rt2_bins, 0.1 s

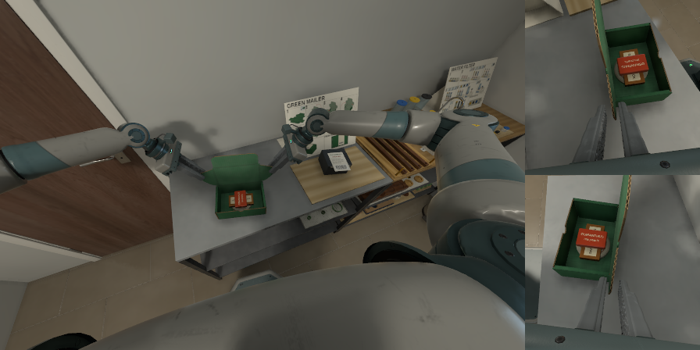R 549 -170 159, 7 53 -85, 99 -14 -1, 19. L 587 119 161, -8 -52 -85, -99 14 0, 20. Base. Head -14 54. Camera 127 -18 736, 56 -14 -82, -25 -97 0

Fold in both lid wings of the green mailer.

0 128 128 128 128 128 128 224 128 128 128 128 128 128 223 128 128 128 128 128
